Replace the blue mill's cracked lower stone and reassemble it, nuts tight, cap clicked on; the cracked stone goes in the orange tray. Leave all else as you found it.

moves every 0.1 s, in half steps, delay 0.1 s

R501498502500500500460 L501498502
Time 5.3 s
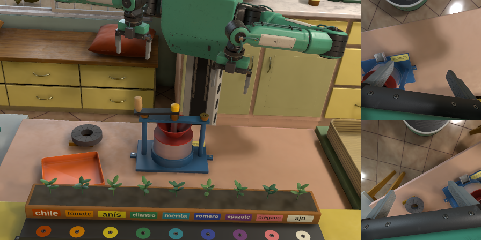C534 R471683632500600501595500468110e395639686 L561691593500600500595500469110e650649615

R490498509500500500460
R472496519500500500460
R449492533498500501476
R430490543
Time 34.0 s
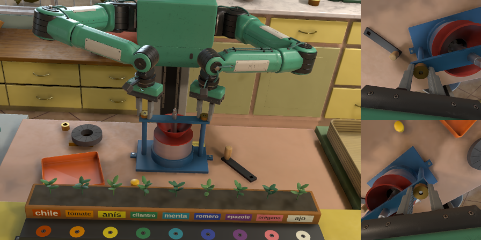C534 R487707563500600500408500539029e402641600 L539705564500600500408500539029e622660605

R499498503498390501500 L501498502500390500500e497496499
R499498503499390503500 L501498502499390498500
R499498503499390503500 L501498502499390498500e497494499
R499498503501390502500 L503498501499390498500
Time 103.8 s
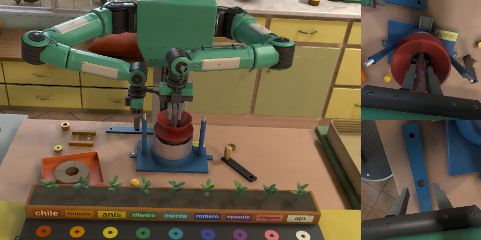C534 R478742602500600500504500400050e386667606 L513706563500600500600500503022e600653596

L501502502e497500499
L501502502e497502499
L501504502e497506499
L503504501e497506499
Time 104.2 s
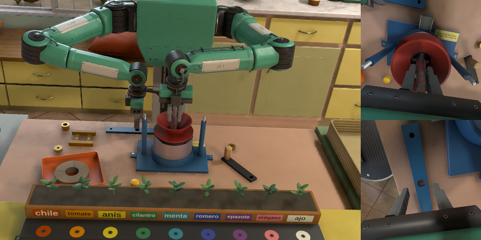C534 R477742602500600500504500400050e387667606 L513708563500600500600500503022e600654596

L503502503e497504499
L501502504e497504499
L501502504e497504499
L501504504
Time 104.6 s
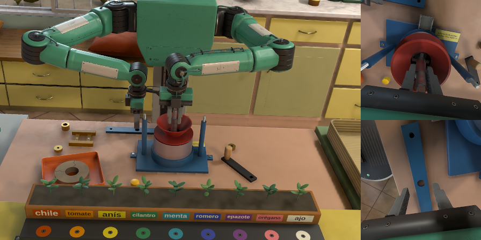C534 R478742602500600500504500400050e387667606 L513711563500600500600500503022e600655595

L501504502
L501506502
L501504502
L501502504
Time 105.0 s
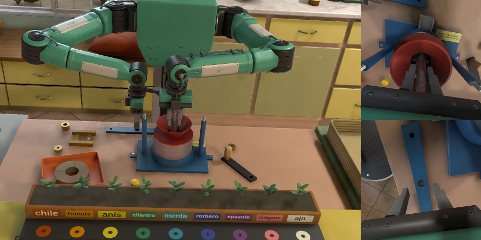C534 R477742602500600500504500400050e387667606 L513713563500600500600500503022e600656595

hold
hold
hold
R501510502
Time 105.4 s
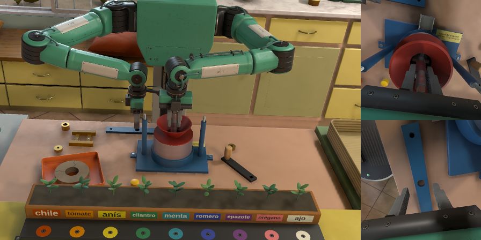C534 R478742602500600500504500400050e387667606 L513714563500600500600500503022e600656595

R501522502 L503500501500500500518
R501528502
R500528500498500501500 L501498502
R500526500 L501498502
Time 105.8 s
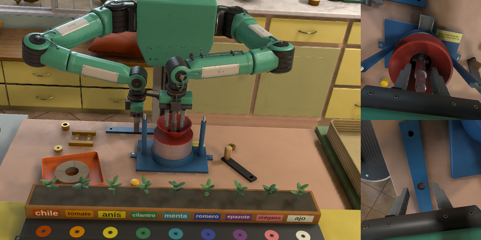C534 R477746602500600500504500400050e387669606 L513714563500600500600500503040e600656595

R503520501
R503512503
R501504502
R501500502
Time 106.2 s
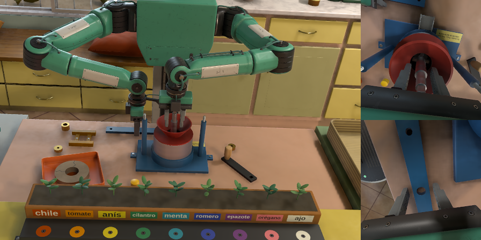C534 R478751601500600500504500400050e388672606 L513714563500600500600500503040e600656595

hold
R501498502500500500460
R501498502500500500460
R501498502500500500465
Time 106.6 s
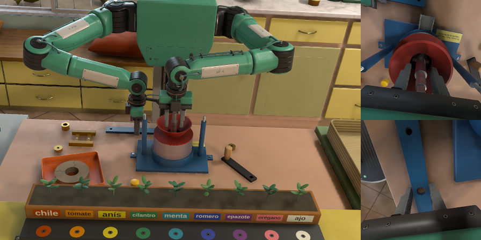C534 R477751601500600500504500400035e387672606 L513714563500600500600500503040e600656595

hold
R501496502 L501494502
R501480502 L501478502
R501458502e500474500 L501456502
R503428501e494454500 L503432503
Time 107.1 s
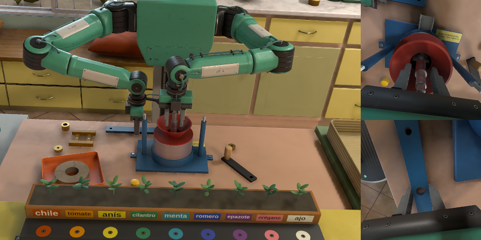C534 R477750602500600500504500400033e387672606 L513713563500600500600500503040e600656595

R503406503 L506416505e497462505
R501396504 L513412507e502456508
R501392502 L526414509499500498510
R501396502 L556444518
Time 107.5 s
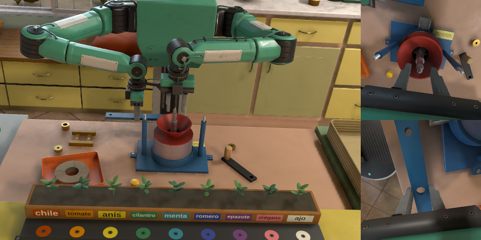C534 R477731601500600500504500400033e386660607 L514696563500600500600500503040e601647597

R504394499 L584470526500500500500
R513396494 L601488529
R520398485 L606494532e594504546
R531408471 L607500533e591506551
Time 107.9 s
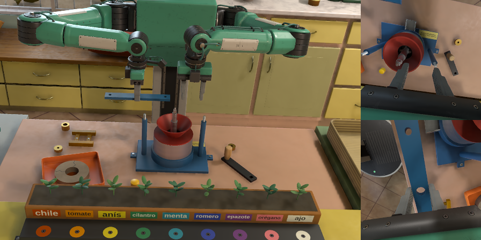C534 R478712601500600500504500400033e386649608 L527688567501600500600499504050e615644603

R541420458 L605504534e591516555
R553438443 L602516531e585524557
R563458434 L599530530e580526561
R570476430 L586552527e568532556
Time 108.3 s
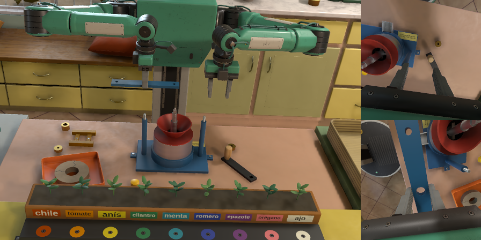C534 R487692591500600500504500400033e395640604 L553689575500600500600500503050e635647616

R571488427 L570570524
R569496426499500498500 L547588517
R567502426 L526600511
R557510436 L511606507500500500500
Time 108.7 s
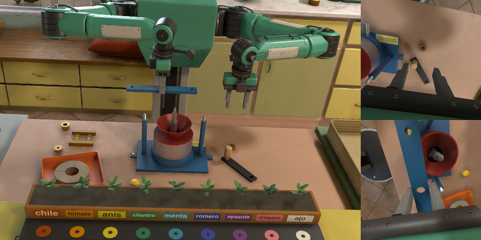C534 R503688576500600501504501400033e412639596 L568704580500600500600500504050e648655627

R546518448 L504604505e505542503
R526524471e528514489 L499602504e497538497
R508526491e513510494 L497596503e494540494
R498516501 L496574501e494534494
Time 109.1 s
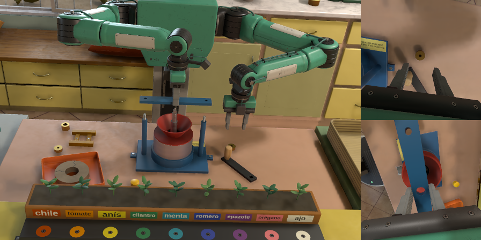C534 R514692564500600500504500400033e424641592 L570728580500600500600500504050e649665628

L496548501
L499524503
hold
hold
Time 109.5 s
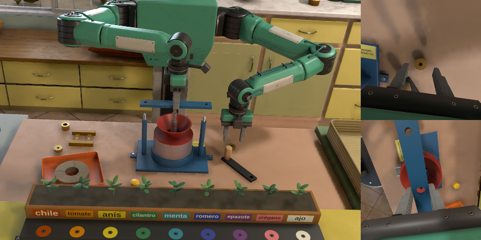C534 R514695564500600500504500400033e424642591 L570740580501600500600499504050e649670627

hold
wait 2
R496498501 L496496501
L494496502
hold
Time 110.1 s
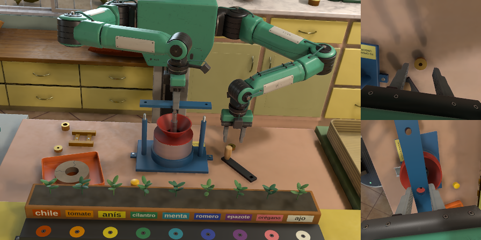C534 R513695564500600500504500400033e424642591 L570740580500600500600500504050e649670627

R497496503 L498498501
hold
hold
R498500501
R496502501
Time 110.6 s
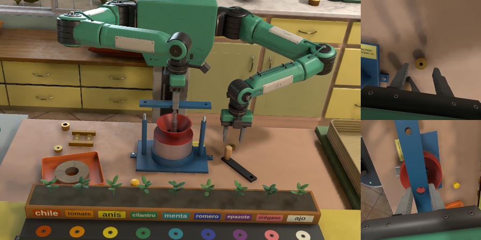C534 R513695564500600500504500400033e423642591 L570740580500600500600500504050e648670627

R497504503
R497506503
R499508503
R498508501
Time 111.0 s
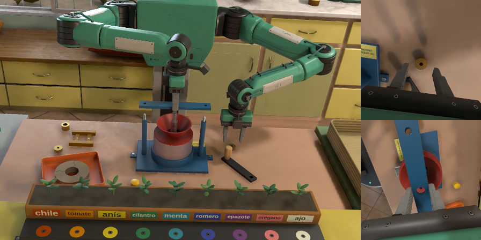C534 R513696564500600500504500400033e423643591 L570740580500600500600500504050e648670627

R499508503
R499508503
R499508503
R499508503
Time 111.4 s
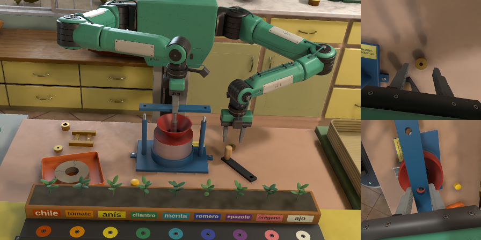C534 R513698564500600500504500400033e423644591 L570740580500600500600500504050e648670627

R499508503
R497508503
R497508503
R498508501
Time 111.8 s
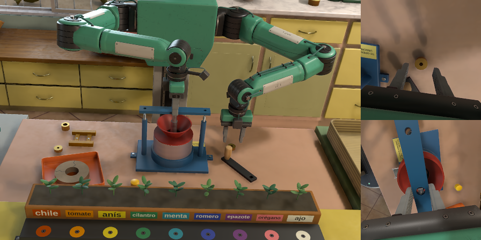C534 R513701564500600500504500400033e423645591 L570740580500600500600500504050e648670627

R498508501
R499508503
R499508503
R499508503
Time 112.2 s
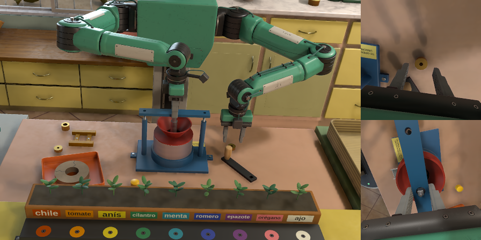C534 R513703564500600500504500400033e423647591 L570740580500600500600500504050e648670627

R499508503
R499508503
R499508503
R497508503
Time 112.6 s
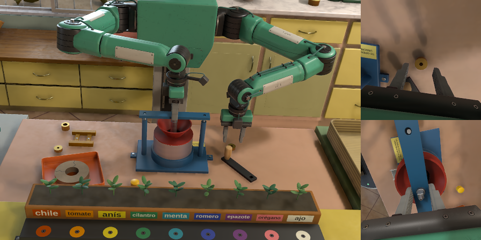C534 R513706564500600500504500400033e423648590 L570740580500600500600500504050e648670627

R497508503
R498508501
R498508501
R499508503
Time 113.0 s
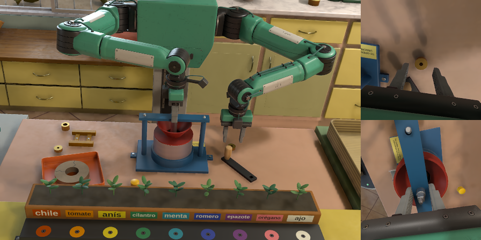C534 R513708564500600500504500400033e423649590 L570740580500600500600500504050e648670627

R499504503
hold
hold
R499498503
R499498503500500500517
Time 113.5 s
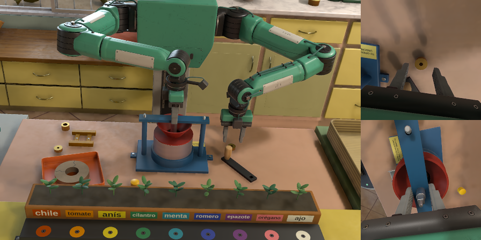C534 R513710564500600500504500400033e423650590 L570740580500600500600500504050e648670627

hold
hold
hold
R498494501
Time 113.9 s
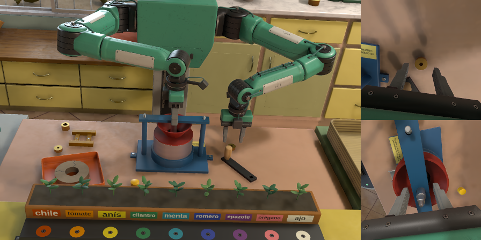C534 R513710564500600500504500400050e423650590 L570740580500600500600500504050e648670627

R498478501
R497460503
R497450503
R492448502500498500500
